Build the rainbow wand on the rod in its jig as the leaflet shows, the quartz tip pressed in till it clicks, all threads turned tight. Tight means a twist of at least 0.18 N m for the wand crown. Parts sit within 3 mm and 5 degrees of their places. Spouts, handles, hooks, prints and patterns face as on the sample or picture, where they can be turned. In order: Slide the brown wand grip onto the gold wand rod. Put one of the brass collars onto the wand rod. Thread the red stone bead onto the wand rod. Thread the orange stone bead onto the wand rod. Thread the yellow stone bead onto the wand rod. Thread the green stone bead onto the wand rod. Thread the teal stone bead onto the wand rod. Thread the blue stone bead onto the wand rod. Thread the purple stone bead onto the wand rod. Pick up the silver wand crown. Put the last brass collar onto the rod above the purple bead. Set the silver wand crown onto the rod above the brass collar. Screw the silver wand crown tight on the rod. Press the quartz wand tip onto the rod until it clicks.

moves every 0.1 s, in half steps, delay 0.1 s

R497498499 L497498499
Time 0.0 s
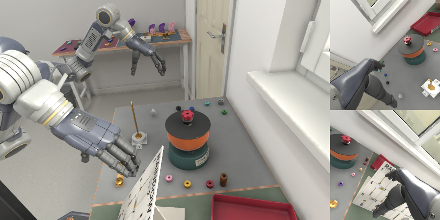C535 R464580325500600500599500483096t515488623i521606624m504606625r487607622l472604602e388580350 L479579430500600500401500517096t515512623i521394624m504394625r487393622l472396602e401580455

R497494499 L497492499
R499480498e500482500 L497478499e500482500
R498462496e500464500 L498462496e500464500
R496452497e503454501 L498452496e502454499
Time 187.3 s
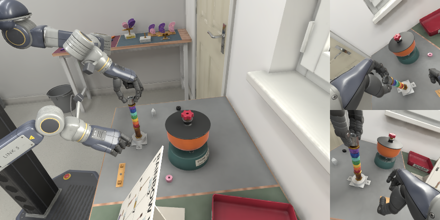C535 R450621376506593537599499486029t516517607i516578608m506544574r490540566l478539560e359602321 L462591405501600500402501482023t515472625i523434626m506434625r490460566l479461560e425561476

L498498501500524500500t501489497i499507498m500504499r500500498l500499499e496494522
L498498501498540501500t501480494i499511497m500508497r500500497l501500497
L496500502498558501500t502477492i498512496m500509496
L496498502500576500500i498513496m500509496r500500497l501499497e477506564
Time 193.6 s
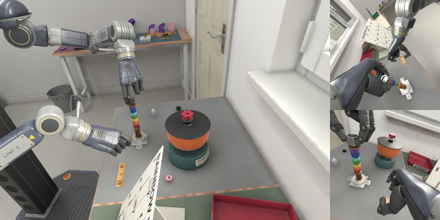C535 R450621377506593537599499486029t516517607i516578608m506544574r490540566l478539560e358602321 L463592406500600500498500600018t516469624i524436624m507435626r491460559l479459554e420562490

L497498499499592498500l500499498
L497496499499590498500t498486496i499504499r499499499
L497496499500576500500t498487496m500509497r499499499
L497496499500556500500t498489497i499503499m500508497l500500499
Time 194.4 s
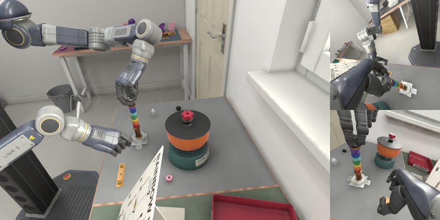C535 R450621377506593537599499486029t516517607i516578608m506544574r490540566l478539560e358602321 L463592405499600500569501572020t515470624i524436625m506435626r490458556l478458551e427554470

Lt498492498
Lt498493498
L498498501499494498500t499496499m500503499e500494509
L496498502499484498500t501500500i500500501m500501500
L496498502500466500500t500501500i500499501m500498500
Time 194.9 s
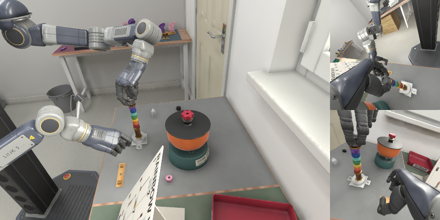C535 R450621376506593537599499486029t516517607i516578608m506544574r490540566l478539560e358602321 L463592405500600499566500575021t514471624i524436624m506434626r490457556l478458551e427554473

L498500501500444500500t500503500i500497501m500497500
L498500501500424500500t500503500i500496500m500496500
L496500502500408500500t500503500m500497500e469528575
L496498502500402500500t500503500r500501501l500500501
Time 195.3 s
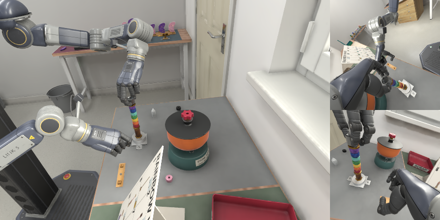C535 R450621377506593537599499486029t516517607i516578608m506544574r490540566l478539560e358602321 L463592405500600500525500597027t514474625i524433625m506431626r490457556l478458551e422560487

L496498500500402500500t500502500r500501502l500501504
L495498498500402500500m500501500r500502506l500501503
L496498497498404501500t501500500r500501504l501502505e490506516
L497498499498406501500i500499500r500502506l501500503
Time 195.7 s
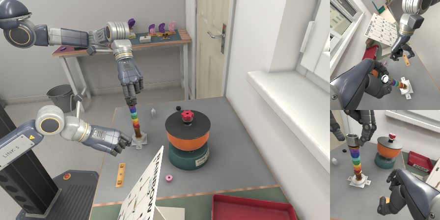C535 R450621377506593537599499486029t516517607i516578608m506544574r490540566l478539560e358602321 L462592406500600501453500588030t514476625i524431625m506430626r490458560l478459554e417562495

L497500499500404500500m501500499r500501505l500500503
L499498498502402499500l500500502
L499498498500400500500
L499498498500402500500r500500501e531488425
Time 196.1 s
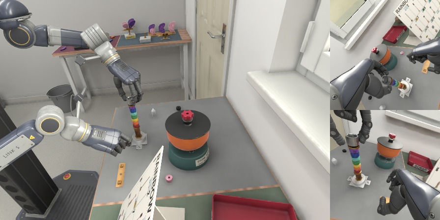C535 R450621377506593537599499486029t516517607i516578608m506544574r490540566l478539560e359602321 L462592405500600500406500535030t515476625i524431625m507431625r490460565l478460558e421562487

L500500500502418499500l501500501
L498498501502440499500
L496498502500468500500
Ll500501501
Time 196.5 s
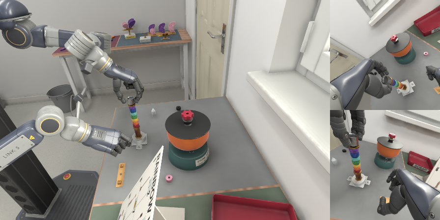C535 R450621376506593537599499486029t516517607i516578608m506544574r490540566l478539560e359602321 L462592405501600500402501482030t515476625i524431625m507431625r490460566l479460559e425560476

L498500501
hold
Lt500494500i500505500m500504500
L498500501500502500500
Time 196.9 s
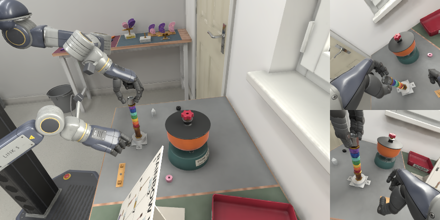C535 R450621377506593537599499486029t516517607i516578608m506544574r490540566l478539560e359602321 L462592405500600500402500480030t515476625i524431625m507431625r490460566l479461559e425560475

L498498501500506500500i500505500m500504500
L498498501500510500500t500499500i500501500m499500500
L498498501500516500500t501490497i499504498m499504498r500500499l500500499
L496500502500530500500t501482494i499508497m499508497r500500497l501500497e493496531
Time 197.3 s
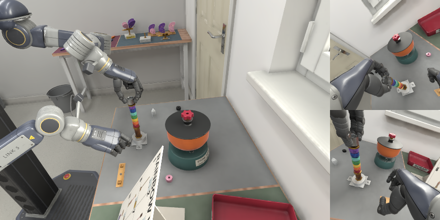C535 R450621377506593537599499486029t516517607i516578608m506544574r490540566l478539560e359602321 L463592405500600500401500486023t515472625i524435626m506433625r490460566l478461559e425561477

L497500504500548500500t502479493i498510497m500509497
L499498503500568500500m500509497r500500497l501499497
L498498501500584500500t501481493i498510497r500500497l501499497e475506565
L498498501500590500500
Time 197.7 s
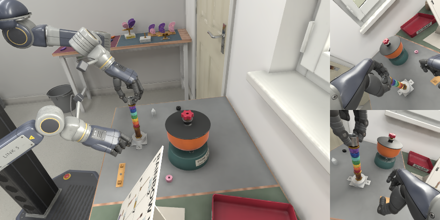C535 R450621377506593537599499486029t516517607i516578608m506544574r490540566l478539560e358602321 L462592405500600500404500527019t516469624i523436625m506435625r490460562l479461556e421561489

L498498501500590500500t500482494r500500497l500500498
L498498501498592501500t499483494i499509497r500500497l500500498
L498498501498592501500
L498498501497592499500
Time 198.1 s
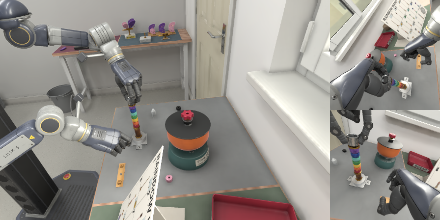C535 R450621377506593537599499486029t516517607i516578608m506544574r490540566l478539560e358602321 L462592405500600500443499582018t516469624i524436625m506435625r490460559l479460553e417563495

L498498501499592498500t499484494i499508498m500507497r500499498l500499498e517494471
L498498501500592500500
L499498498500592500500
L499498498500592500500t500484495m500508497r499499499l500499499
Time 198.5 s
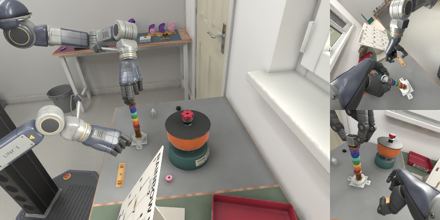C535 R450621377506593537599499486029t516517607i516578608m506544574r490540566l478539560e358602321 L463592406499600500509500600019t515469624i524436625m506435624r491459557l479459551e422561486

L497496499499588498500t500483495e533462424
L497496499499574498500r499498499
L498496501500554500500
L496496502500528500500
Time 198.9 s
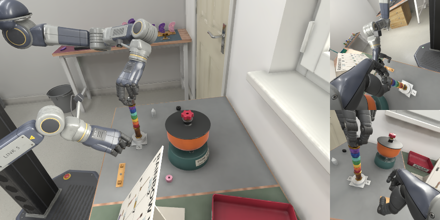C535 R450621377506593537599499486029t516517607i516578608m506544574r490540566l478539560e359602321 L463592405499600499563501577019t515469624i524436625m506435624r490458556l478458551e427554472

hold
hold
Lt499484495
hold
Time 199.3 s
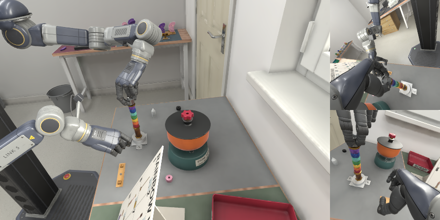C535 R450621377506593537599499486029t516517607i516578608m506544574r490540566l478539560e358602321 L463592405499600499569501572019t515469624i524436625m506435625r490457556l478458551e427554471

hold
hold
hold
L498496501500488500500t500489497i499505498m500505498
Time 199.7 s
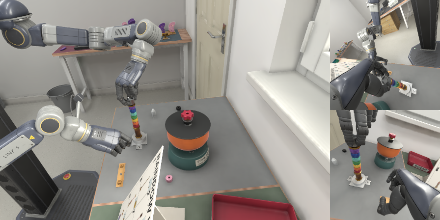C535 R450621377506593537599499486029t516517607i516578608m506544574r490540566l478539560e358602321 L463592405499600500569501573019t514469624i524436625m506435625r490457556l478458551e427554471

L498496501500474500500t500497499i500501499m500502499
L496496502500454500500t500501500i500499500m500499500e488516547
L496498502500434500500t501502500i500498500m500498500
L496498502502416499500t501503500i500496501m500497500
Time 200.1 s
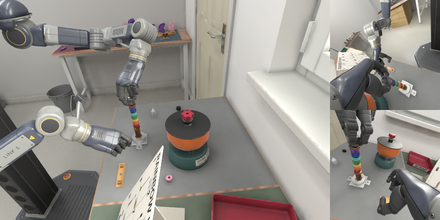C535 R450621376506593537599499486029t516517607i516578608m506544574r490540566l478539560e359602321 L463592405499600500541500591023t514472624i524435625m506433625r490457556l478458551e425558481

L496498502502404499500i500497500e467526571
L497498499499400498500m500499500
L497500499497402499500t500502500m500501500r500501502l500501502
L495500498498406501500i500499500m500501500r500501504l500501503
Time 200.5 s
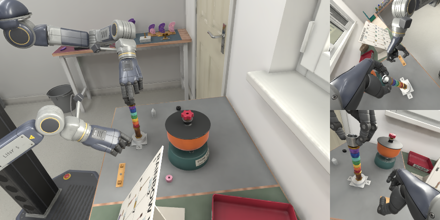C535 R450621377506593537599499486029t516517607i516578608m506544574r490540566l478539560e358602321 L463592406501600500469500595027t514474624i524432625m506431625r490458556l478458551e418562494

L495500498500406500500r501503505l501502506
L497498499500404500500m500499500r500501506l500501504
L499498498500404500500t501501500
L499498498500402500500r500500504l500500502
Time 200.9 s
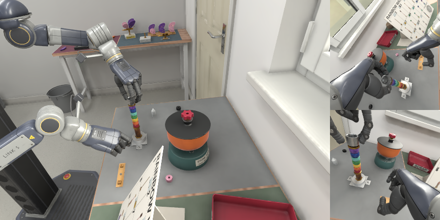C535 R450621377506593537599499486029t516517607i516578608m506544574r490540566l478539560e358602321 L462592405500600500415500552029t515475624i524431625m506431625r490460563l478460556e419561493

L500498500500398500500r500500502
L500498500500408500500r500500502l501500502e528490424
L497498499502428499500
L498500501502454499500r500500501l500500501
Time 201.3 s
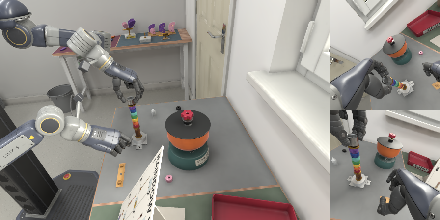C535 R450621376506593537599499486029t516517607i516578608m506544574r490540566l478539560e358602321 L462591405501600500401501489030t515476624i524431625m506431625r490460565l478460558e425560478

L498500501l500500501
hold
hold
Ll501501501
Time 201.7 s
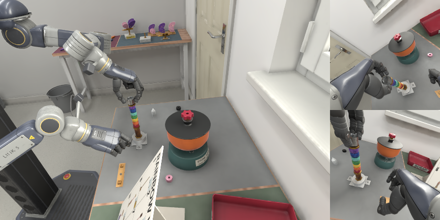C535 R450621377506593537599499486029t516517607i516578608m506544574r490540566l478539560e358602321 L462592405501600500402501480030t515476624i524431625m506431625r490460566l479461560e425560476

hold
hold
L498500501
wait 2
L498500501
Lt500496500i500504500m500504500
L498500501500504500500
L498498501500508500500
L496498502500514500500t500497500i500503500m500504500
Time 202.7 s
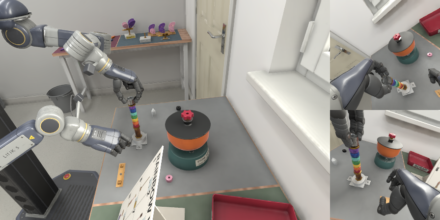C535 R450621376506593537599499486029t516517607i516578608m506544574r490540566l478539560e358602321 L463592405501600500402501483024t515473624i524434625m506434625r490460566l479461560e425560476

L498498501500530500500t500496500i499502500m500501500
L498498501500546500500t501486496i499506498m500506498r500500498l500500498e489498544
L496500502500566500500t502477492i498510497m500510496r500500497l501500497
L496498502498584501500t501479493
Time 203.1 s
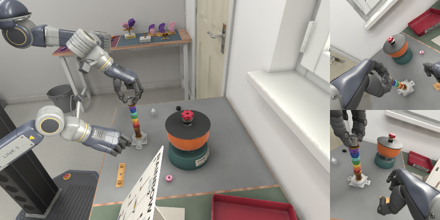C535 R450621376506593537599499486029t516517607i516578608m506544574r490540566l478539560e358602321 L462592405500600501401500510020t516470624i524436625m506435625r490460565l479461559e422560485

L498498501498590501500t500480493i498512497m500511496r500500497l501499497e473508561
L498498501498590501500t500480493r500500497
L498498501500592500500t500481493i498511497l500500498
L498498501499592498500t500482494i499509497m500509497r500500497l500500498
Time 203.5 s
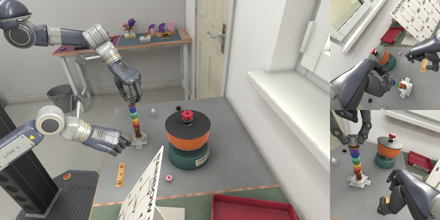C535 R450621377506593537599499486029t516517607i516578608m506544574r490540566l478539560e359602321 L462592405499600500429499570018t517469624i524437625m506436625r490460561l479460555e418562495

L498498501497592499500t499484495m500508497l500500498
L500498500500592500500t499485495i499508497m500507497r500499497l500499498
L499498498500592500500t499486496i499507498l500499498e524486456
L497498499500592500500t499487496i499506498r500499498
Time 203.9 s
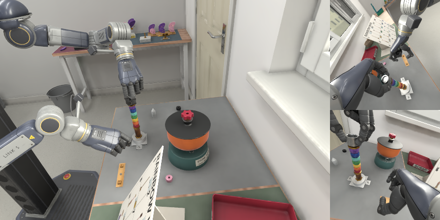C535 R450621377506593537599499486029t516517607i516578608m506544574r490540566l478539560e358602321 L463592406500600500490500599019t516470624i524437625m506436625r490460558l479460553e420561490

L497498499499592498500m500506498
L497496499499590498500t498487496r499499499l500499499
L497496499500574500500t498488497i499505499
L497496499500556500500t498487496i499506498e519466441
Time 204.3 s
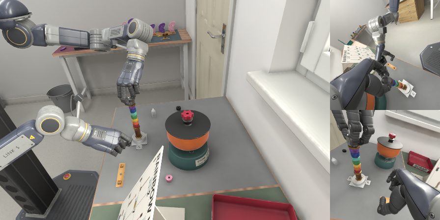C535 R450621377506593537599499486029t516517607i516578608m506544574r490540566l478539560e358602321 L463592405500600500554500584019t516470624i524437625m506436625r490459557l478459552e426556475

L498496501500532500500t499487496r500499499
Lt499489497i499505499m500505498
Lt499492498i499503499m500504498r500499499
Li499504499
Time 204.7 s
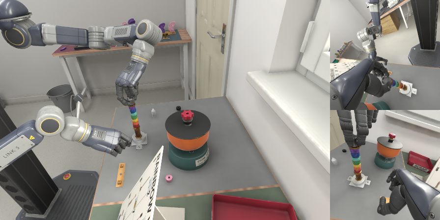C535 R450621377506593537599499486029t516517607i516578608m506544574r490540566l478539560e358602321 L463592405499600500569501572019t515470624i524436625m506435625r490458556l478459551e427553471

hold
Lm500505498
hold
L496496502
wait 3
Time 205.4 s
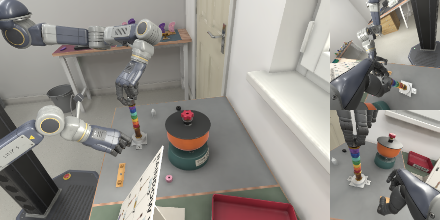C535 R450621377506593537599499486029t516517607i516578608m506544574r490540566l478539560e358602321 L463592405499600500569501572020t515471624i524436625m506435625r490457556l478459551e427553471

L496496500499488498500t500495499i500502499m500503499
L496498500499474498500t501500500i500500501m500501500
L499498503500454500500t500502500i500498500m500498500
L499498503500434500500t500503500i500497500m500497500
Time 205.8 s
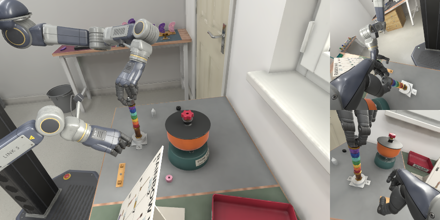C535 R450621376506593537599499486029t516517607i516578608m506544574r490540566l478539560e358602321 L463592405500600500553500585022t515472624i524436626m506434625r490457556l478459551e426556477

L496498502500416500500t500503500i500496500m500496500e473526573
L496500502500404500500i500497500m500498500
L496500500500400500500r500501502l500501502
L495498498498402501500i500499500r500501504l501503503
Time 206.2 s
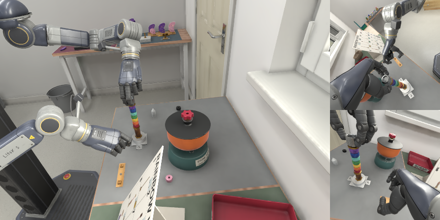C535 R450621377506593537599499486029t516517607i516578608m506544574r490540566l478539560e358602321 L463592406500600501487499599028t515475624i524432625m506431625r490458556l478459551e419561492

L496498497498404501500r500503505l501502505
L497498499500406500500r500501506l500501503
L497498499500406500500r500500504l500500502
L497500499500404500500r500499503l500500502
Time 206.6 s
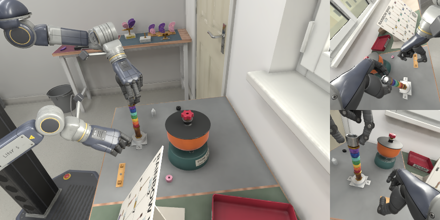C535 R450621377506593537599499486029t516517607i516578608m506544574r490540566l478539560e358602321 L462592406500600500425500567029t515475624i524431625m506431625r490460563l478461556e418561495

L499500498500400500500m500499500r500500502
L500498500500398500500r500500502
L499498498502410499500l501500502e530488423
L499498498502428499500r500500501
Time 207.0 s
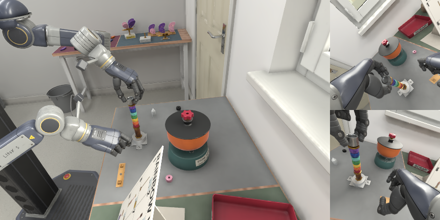C535 R450621376506593537599499486029t516517607i516578608m506544574r490540566l478539560e358602321 L462592405500600499400500501029t515475624i524431625m506430625r490459565l478461558e424560482

L498498501502454499500
L496498502501480502500l500500501
hold
L499500503500500500500
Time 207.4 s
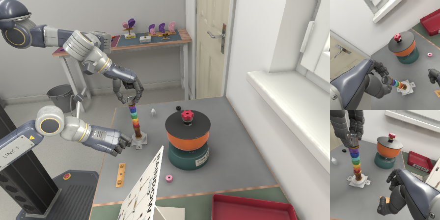C535 R450621376506593537599499486029t516517607i516578608m506544574r490540566l478539560e358602321 L462592405500600500402500480029t515475624i524431625m506430625r490460566l479461559e425559475

hold
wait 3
L497500499
hold
L498500501
